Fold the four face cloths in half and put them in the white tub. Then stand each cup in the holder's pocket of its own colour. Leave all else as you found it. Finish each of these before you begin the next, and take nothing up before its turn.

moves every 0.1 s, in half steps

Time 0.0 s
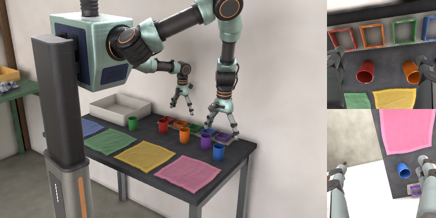C522 R562653560500600500432500573126t500425646i512574647m488574647e550523527 L527680682500600500568500426126t500575645i512426647m488426647e460597645

R496498499 L494496498
B499497501
B495491503
L494496498 B490481506
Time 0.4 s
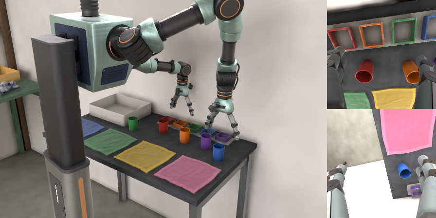C522 R562653559500600499432500573126t500425646i512574647m488574647e551523526 L527680681500600499568500427126t500575645i512426647m488426647e460597644

B485471509
B481461512
B478455515
B475449517
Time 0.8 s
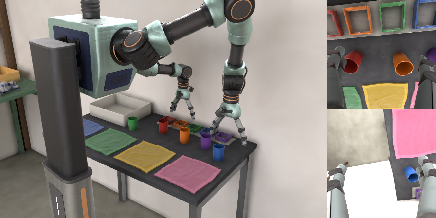C522 R567653545500600500429500570126t500425646i512574647m488574647e556523514 L528679666500600500571500429126t500575645i512426647m488426647e462597629

B472444518
R497498501 B470440519
B470439520
B470438520
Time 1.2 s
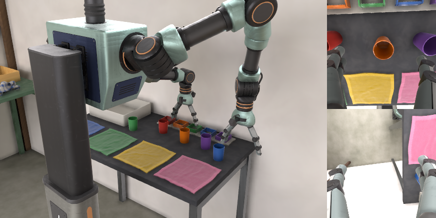C522 R576653527500600500425500566126t500425646i512574647m488574647e566523495 L529680645500600500575500433126t500575645i512426647m488426647e466597604

B470439520
B472443518
B475448517
B478455515
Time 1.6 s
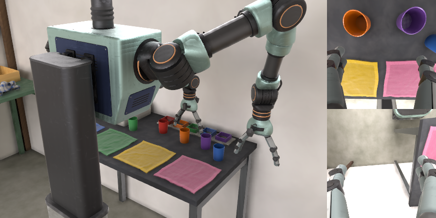C522 R586653508500600500422499562126t500425646i512574647m488574647e578523477 L533679624500600500578500438126t500575645i512426647m488426647e472597580

B481462513
B484469510
B488478507
B493488504
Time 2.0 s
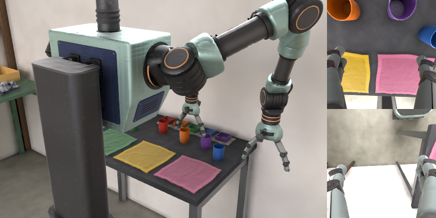C522 R591653500500600500420500560126t500425646i512574647m488574647e584523467 L534679614500600500580500440126t500575645i512426647m488426647e475597567

hold
hold
hold
hold
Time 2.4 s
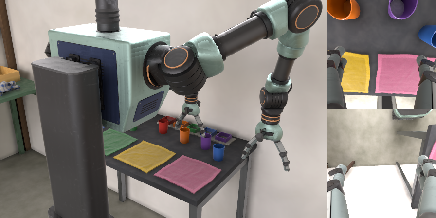C522 R590653501500600499420500560126t500425646i512574647m488574647e585523467 L534680615500600500580500440126t500575645i512426647m488426647e475596566

hold
hold
hold
hold
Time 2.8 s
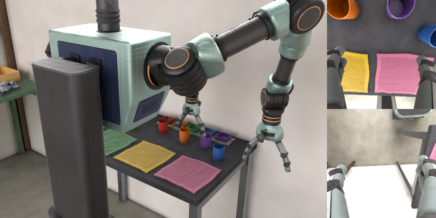C522 R591653500500600500420500560126t500425646i512574647m488574647e585523466 L534679614500600500580500440126t500575645i512426647m488426647e475597566

hold
hold
hold
B492500500
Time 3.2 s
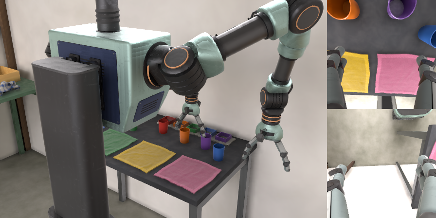C522 R590653501500600500420500560126t500425646i512574647m488574647e585523466 L534680615500600500580500440126t500575645i512426647m488426647e475597566

B478500500
B462500500
B451499500
B443499500
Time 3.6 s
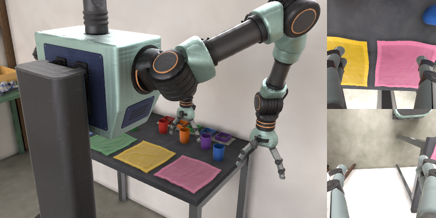C522 R581653487500600500420500560126t500425646i512574647m488574647e577523454 L525680602500600500580500440126t500575645i512426647m488426647e467598554

B444499500
L493496495 B449500500
B460500500
B476500500
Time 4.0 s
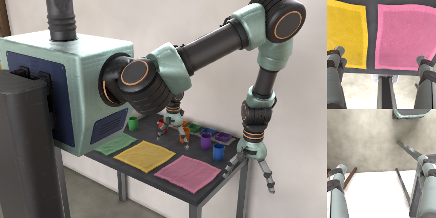C522 R568653470500600500420500560126t500425646i512574647m488574647e564523438 L511679583500600500580500440126t500575645i512426647m488426647e454596537

hold
hold
hold
hold
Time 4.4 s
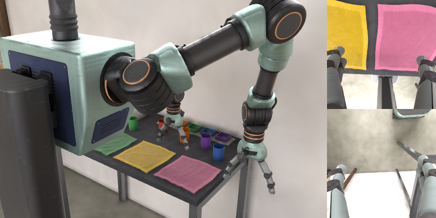C522 R569654471499600499420500560126t500425646i512574647m488574647e563523437 L513680585499600499580500440126t500575645i512426647m488426647e453596536

hold
hold
hold
hold
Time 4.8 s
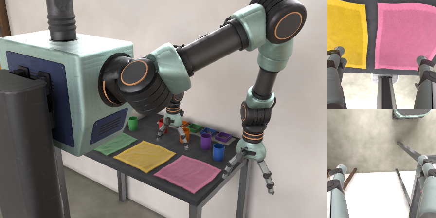C522 R568653470500600500420500560126t500425646i512574647m488574647e563523436 L512679584500600500580500440126t500575645i512426647m488426647e453597535

hold
hold
hold
hold
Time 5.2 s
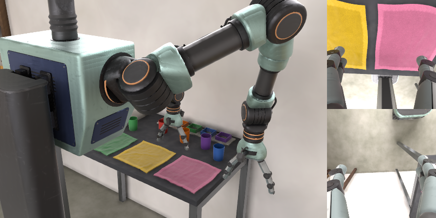C522 R569653471500600500420500560126t500425646i512574647m488574647e563523436 L512680584500600500580500440126t500575645i512426647m488426647e453597536

R497494497
R501494496503502499500
R507494498503504499500
R510492497503504499500
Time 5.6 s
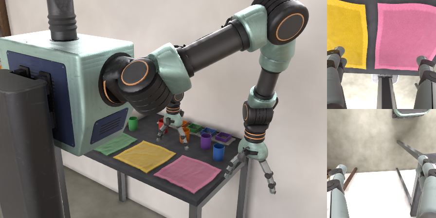C522 R570653470500600501421499561126t500425646i512574647m488574647e563523434 L512679584500600500580500440126t500575645i512426647m488426647e453597536

R513490499503506497500
R516488498503506497500
R517486494505508498500
R522486493506510496500
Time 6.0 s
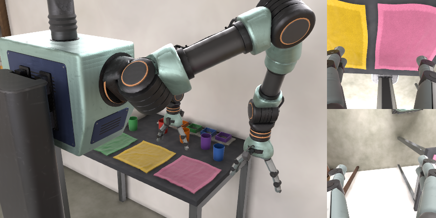C522 R574650470502600505424498565126t500425646i512574647m488574647e564524428 L512680584500600500580500440126t500575645i512426647m488426647e453597536

R526484493508510497500
R526484493508510497500
R528484494508512495500
R531484491508514495500
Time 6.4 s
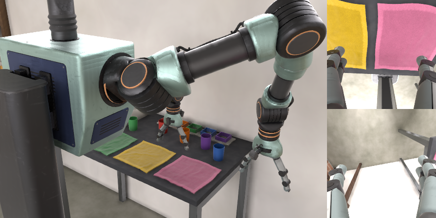C522 R581648469505599510430497571126t500425646i512574647m488574647e566526417 L512680584500600500580500440126t500575645i512426647m488426647e453597536

R531484491508516495500
R532484489510516495500
R533486487510516495500
R535488486510518495500
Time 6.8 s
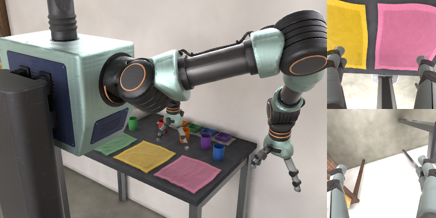C522 R589645467510598517439493579126t500425646i512574647m488574647e566532403 L512679584500600500580500440126t500575645i512426647m488426647e453597536

R535490486512520496500
R531492486512522496500
R531494486512522496500
R528496487512522496500
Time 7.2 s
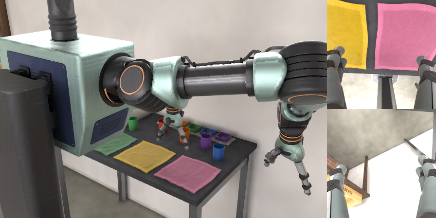C522 R597644465515596523452486587126t500425646i512574647m488574647e565542390 L512679584500600500580500440126t500575645i512426647m488426647e453597536

R526500489514522497500
R524504488513524499500
R523508490513524499500e483568466
R519510495513524499500e483572472
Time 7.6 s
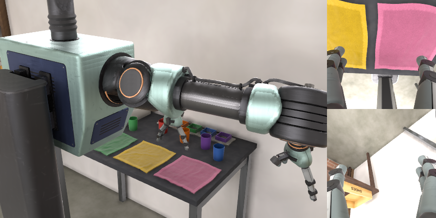C522 R603646463521593530467478592126t500425646i512574647m488574647e561558380 L512679584500600500580500440126t500575645i512426647m488426647e453596536

R513514499513526501500e478582474
R509518504514526503500e473596481
R505520508514526503500
R501522513514526503500
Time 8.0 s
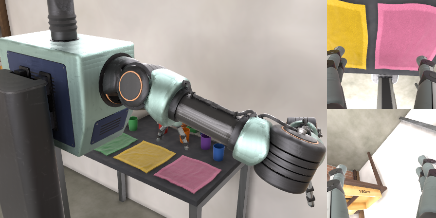C522 R606651465524591535486468594126t500425646i512574647m488574647e556576376 L512679584500600500580500440126t500575645i512426647m488426647e453597536

R498524521513524505500
R494526528514524508500
R491526535514524508500
R487526540512524509500
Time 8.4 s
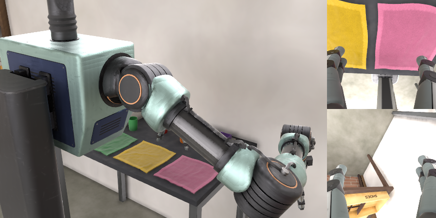C522 R605657472526588539505458591126t500425646i512574647m488574647e550595379 L512679584500600500580500440126t500575645i512426647m488426647e453597536

R482526547512522509500
R481524550511520511500
R477524555510520512500
R473522560508518512500
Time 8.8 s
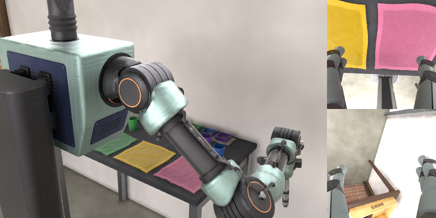C522 R601662483524588542522453585126t500425646i512574647m488574647e543613391 L512679584500600500580500440126t500575645i512426647m488426647e453597536

R467520564508516512500
R463516567508514512500
R461512568506514513500
R457508571506512513500
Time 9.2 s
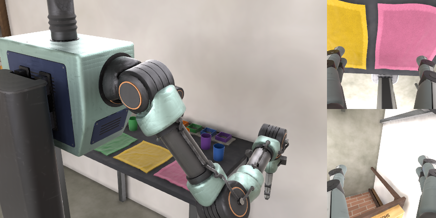C522 R594666498520588544536452580126t500425646i512574647m488574647e536624406 L512679584500600500580500440126t500575645i512426647m488426647e453597536

R455502573506510513500
R453498572506508513500
R453494572504508512500
R452492569504506512500
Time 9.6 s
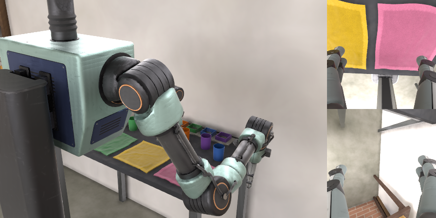C522 R584666514515588546545453576126t500425646i512574647m488574647e529630422 L512679584500600500580500440126t500575645i512426647m488426647e453597536

R451490567502504511500
R452486563502504511500
R451482560502504511500
R453482555503502510500
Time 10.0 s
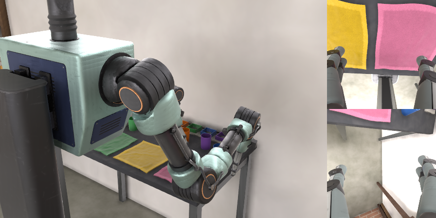C522 R574664527508588547551456574126t500425646i512574647m488574647e522631437 L512680584500600500580500440126t500575645i512426647m488426647e453597536

R457482550502502507500
R459482544502502507500
R463480541502500507500
R467482535500500506500
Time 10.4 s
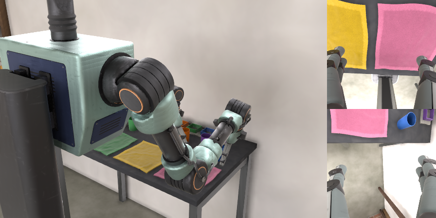C522 R566660537504588547554458573126t500425646i512574647m488574647e517630446 L512680584500600500580500440126t500575645i512426647m488426647e453597535

R471484530500500504500
R476486523501500503500
R479488515501500503500
R485490511501500503500
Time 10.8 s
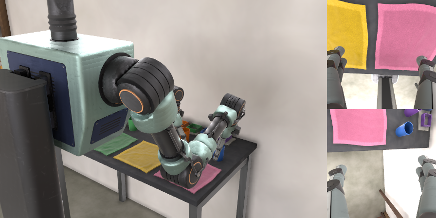C522 R561658541502588548555459573126t500425646i512574647m488574647e514629452 L512680584500600500580500440126t500575645i512426647m488426647e453597535

R491494507
R496496500
hold
hold
R498498499
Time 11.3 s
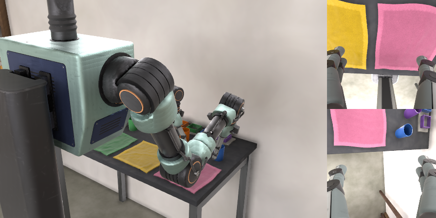C522 R561658542502588548555459573126t500425646i512574647m488574647e514629453 L512680584500600500580500440126t500575645i512426647m488426647e453597535

L495496496
R498500499
R498506499e503504503 L495496496e499510497
R499512497e503512503 Le498526495
R499518497e503520503 Le497534492
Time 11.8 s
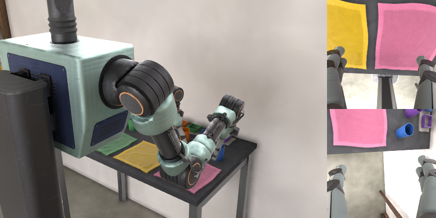C522 R561660542502588548555459573126t500425646i512574647m488574647e514630453 L512680584500600500580500440126t500575645i512426647m488426647e452600534

R498522499e503524503 L497494497e498536493
R498528499e503528503 Le498540493
R498532499e503534503 Le500542494
R499536497e503536503 Le501542496
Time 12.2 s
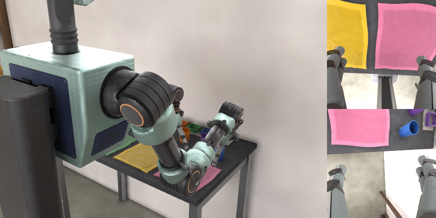C522 R561667542502588548555459573126t500425646i512574647m488574647e514637453 L512679584500600500580500440126t500575645i512426647m488426647e452610532

R499538497e503538503 Le503540499
R496540499e501540503 Le503540499
R496540499e501540503 Le504538501
R498542499e503540503 Le504536501
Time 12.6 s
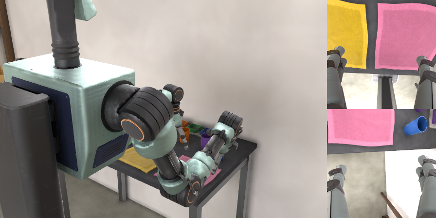C522 R561676542502588548555459573126t500425646i512574647m488574647e514646453 L512679584500600500580500440126t500575645i512426647m488426647e452620531

R498540499e503540503 Le505534504
R498536499e503540503 Le505532504
R499532497e503536503 Le505528504
R499528497e503530503 Le505524504
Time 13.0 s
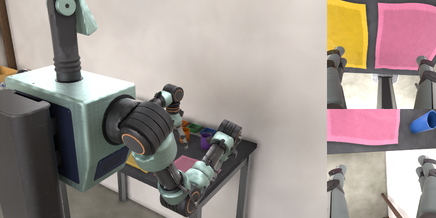C522 R561684542502588548555459573126t500425646i512574647m488574647e514654453 L512679584500600500580500440126t500575645i512426647m488426647e453628530

R498524499e503524503 L498498499e504518506
R498520499e503520503 Le504512506
R498512499e503512503
R498506499e501506503 L497500497
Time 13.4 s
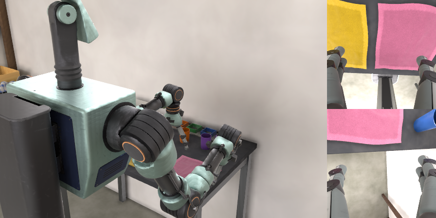C522 R561688542502588548555459573126t500425646i512574647m488574647e514659453 L512679584500600500580500440126t500575645i512426647m488426647e453632531

L497500497
hold
hold
R496498499497500501500t500507500i500493500m500493500 L496498499500506500500t500492500i500508500m500508500
R494498500t500512500i500488500m500488500 L496498499500510500500t500488500i500512500m500512500
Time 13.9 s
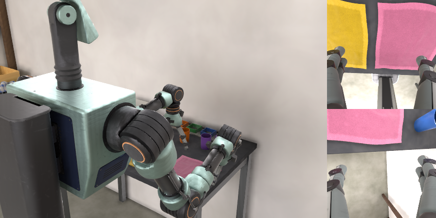C522 R561688542501588547555460573126t500427646i512572647m488572647e514659453 L512679584500600500579500438126t500573646i512428647m488428647e453632531

R492498503496502500500t500511500i500489500m500489500 L494500500501514498500t500489500i500511500m500511500
R492500503496502500500t500509499i500490499m500490499 L494500500501518498500t500491500i500511500m500511500
R492498505494500500500t500507500i500489500m500489500 L494500500501522498500t500493500i500511500m500511500
R492498505493500502500t500506500i500489500m500489500 L494500500501524498500t500494500i500511500m500511500
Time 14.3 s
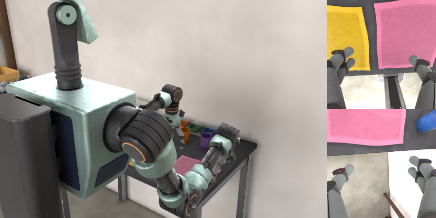C522 R559688543501590544556463574099t500441646i512556647m488556647e513658455 L511679584501600500570500429098t500559646i512444647m488444647e452633530

R491500507493502502500t500506500i500488500m500488500 L494502500501526498500t500494500i500511500m500511500
R489502506491502501500t500506500i500489500m500489500 L494502500500528500500t500494500i500511500m500511500
R486502508490502503500t500507500i500489500m500489500 L494502500500530500500t500493500i500511500m500511500
R488500508490502503500t500508500i500488500m500488500 L494504498501532498500t500492500i500511500m500511500
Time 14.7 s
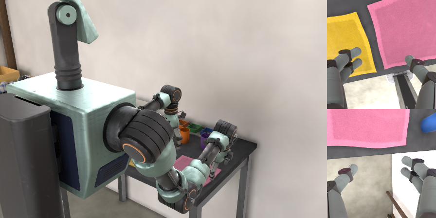C522 R558689545500592539557468576078t500448646i512543647m488543647e512656460 L510680584501600500554499416078t500552646i512457647m488457647e452634530

R488502508491502501500t500509500i500488500m500488500 L494506498501534498500t500491500i500512500m500512500
R488504508491502501500t500509500i500495500m500495500 L496506499501534498500t500491500i500505500m500505500
R488504508490502503500t500509500i500496500m500496500 L496504499501532498500t500491500i500505500m500505500
R488504508490502503500t500511500 L496506499501532498500t500490500
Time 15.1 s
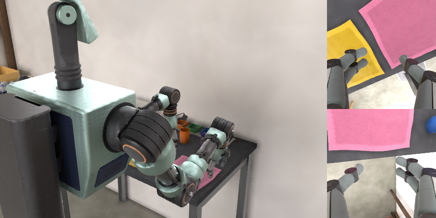C522 R555690547499595532559474577057t500459646i512533647m488533647e511654464 L510682584503600500532499405058t500541646i512466647m488466647e451636530

R488504508491502501500t500503499i500496499m500496499 L496508499501534498500t500498499i500504499m500504499
R488506508491502501500t500512497i500488497m500488497 L496508499501534498500t500488497i500512497m500512497
R486506508490500503500t500502500i500498500m500498500 L497508497501532498500t500497500i500502500m500502500
R486504508490500503500t500511498i500494499m500494499 L497508497501532498500t500489498i500506499m500506499
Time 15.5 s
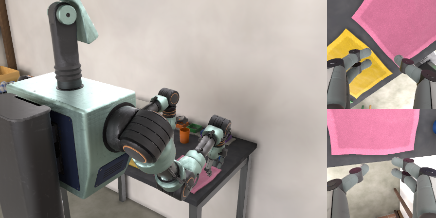C522 R553692549498597525560481578039t500469644i512526645m488526645e511651468 L509684584504600500508499400040t500531645i512474645m488474645e450637529

R488506508491502501500t500499501i500505501m500505501 L498510499501532498500t500501501i500495501m500495501
R488506510491502501500i500505501m500505501 L498510499501532498500
R488506510491502501500 L499510497501532498500
R488506508491502501500 L500514496501532498500
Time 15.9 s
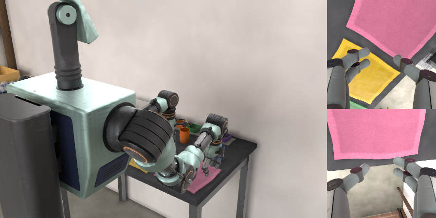C522 R551693551497598518561487578044t500469645i512530647m488530647e511648472 L509687584505600499484500401044t500531645i512470646m488470646e449637530

R488508508491502501500 L500520496500534500500
R488510508490500503500 L500524496500534500500
R488512508491500501500 L501524496500530500500
R488512508491500501500 L502526494500530500500
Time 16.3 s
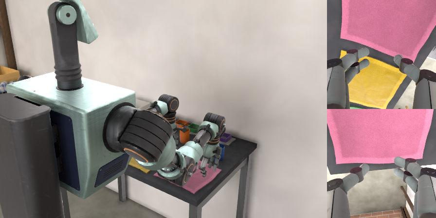C522 R549696553497599511562493578045t500468645i512531647m488531647e511644476 L510692584505600498461500408045t500532646i512470646m488470646e449637530

R488510508491502501500 L504524495500528500500
R491508507493502502500 L502522494501524498500
R490508503494500500500 L502518494501520498500
R492506503496500500500 L500518494500518500500
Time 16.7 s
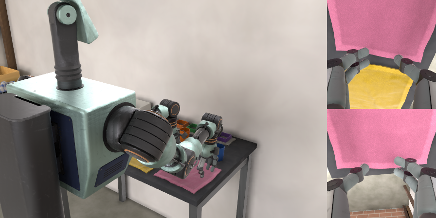C522 R547698554496600506562498578045t500468645i512531647m488531647e512640480 L511697583505600497445500417045t500532646i512470646m488470646e449637530

R492506503496500500500 L501512496500516500500
R495502502 L500510496500512500500
R496500499 L499506497
R496498499500500500500
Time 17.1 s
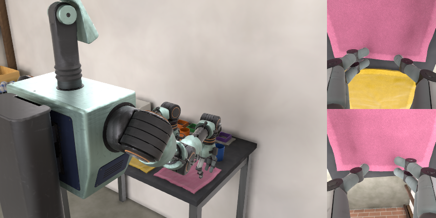C522 R546700555496600503562500578045t500468645i512531647m488531647e513638481 L511700583504600496438500422045t500532646i512470646m488470646e450636531

R497498497
hold
R499498497
hold
L497496497
L495494496
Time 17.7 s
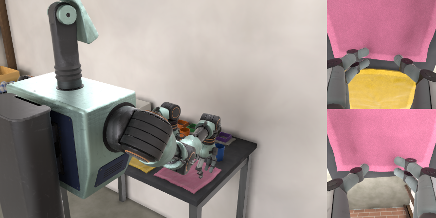C522 R546700555496600503562500578045t500468645i512531647m488531647e513638481 L511700583504600496438500422045t500532646i512470646m488470646e450636531

hold
hold
hold
R501506496 L498506499
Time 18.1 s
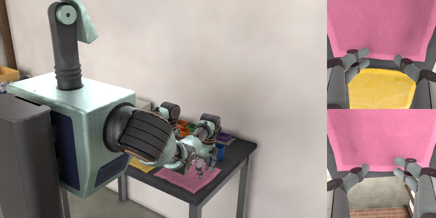C522 R546700555496600503562500578045t500468645i512531647m488531647e513638481 L511699583504600496438500422045t500532646i512470646m488470646e450636530

R504516495 L500514500
R504520495 L499518502
R501518496 L497518501
R501514496 L498516499
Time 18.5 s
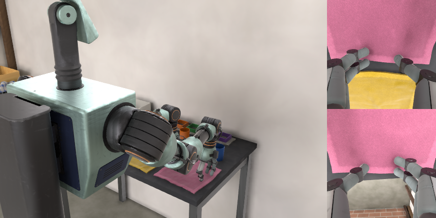C522 R546704555496600503562500578045t500468645i512531647m488531647e514637481 L511703583504600496438500422045t500532646i512470646m488470646e450635532

R500512496 L499514497
R499508497 L497510497
R499506497 L497506497
L497502497
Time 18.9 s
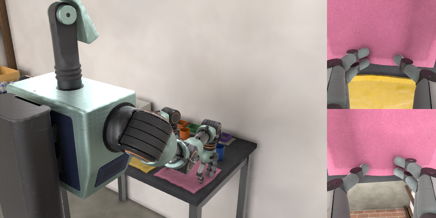C522 R547706555496600503562500578045t500468645i512531647m488531647e514637482 L511706583504600496438500422045t500532646i512470646m488470646e450634532

hold
Lm500499500
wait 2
R497502497 L499500497
R497504497 L499504497
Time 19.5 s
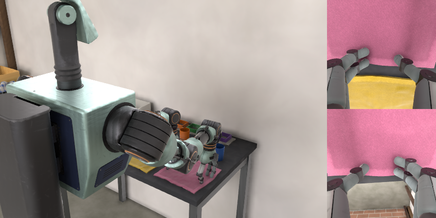C522 R547707555496600503562500578045t500468645i512531647m488531646e514637482 L511707583504600496438500422045t500532646i512470646m488470646e450634533

R499504497 Lm500499501
hold
Li500499500
hold
Rt500504500i500496500m500497500 Lt500496500i500504500m500504500
Rt500505500i500495500m500496500 Lt500495500m500505500
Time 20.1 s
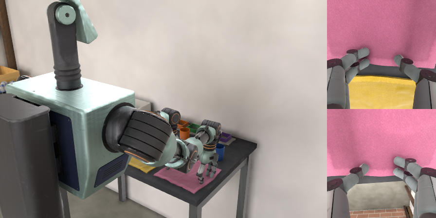C522 R547707555496600504562500578045t500468645i512530647m488530646e515636482 L511707583504600497438500422044t500532646i512470646m488470647e450634533

Ri500495500m500496500 Lt500495500i500504500
Rt500505500i500495500m500496500 L497502497t500495500i500505500m500505500
Rt500505500i500495500m500496500 Lt500495500m500505500
Rt500505500i500495500m500496500 Lt500494500i500505500m500505500
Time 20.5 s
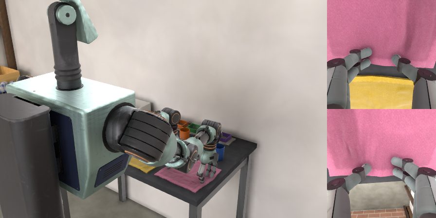C522 R547707555496600504562499578037t500473646i512525647m488528646e515636482 L512707583504600497438500422036t500527646i512475646m488472647e450634533

Rt500505500i500495500m500501500 Lt500494500i500504500m500506500
Rt500506500i500494500 Lt500494499i500505500
Rt500506500i500494500 Lt500494499i500505500m500501499
Rt500506499i500494499 Lt500494499i500505500
